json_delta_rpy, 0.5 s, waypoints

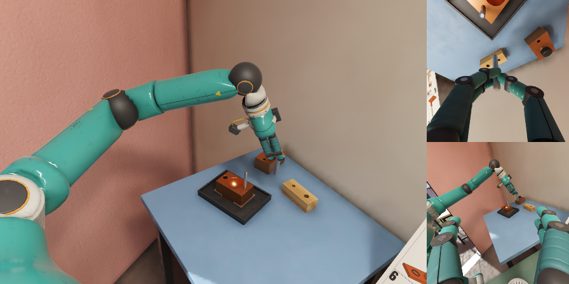R 392 -169 273, 35 93 -9, 90 -36 -26, 126, tips 0 -75 146, 12 74 147, -12 74 147. L 668 222 169, 39 -15 -91, 58 80 12, 0, tips 0 8 145, 12 -3 144, -12 -13 148. Base. Camera 161 -228 656, 47 68 -57, 82 -57 0

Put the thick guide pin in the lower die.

{"right": {"position": {"x": 0.2, "y": 0.0, "z": 0.0}}, "left": {"position": {"x": -88.5, "y": 96.7, "z": -10.1}, "rotation": {"roll": 0.0, "pitch": 0.1, "yaw": 0.5}, "thumb": {"thumb_x": 0.0, "thumb_y": -7.4, "thumb_z": -3.0}, "index": {"index_x": 0.0, "index_y": 0.6, "index_z": -0.1}, "middle": {"middle_x": 0.0, "middle_y": 11.1, "middle_z": -4.2}}, "base": {"forward": 0.2, "left": -0.1, "turn_left": 0.0}}
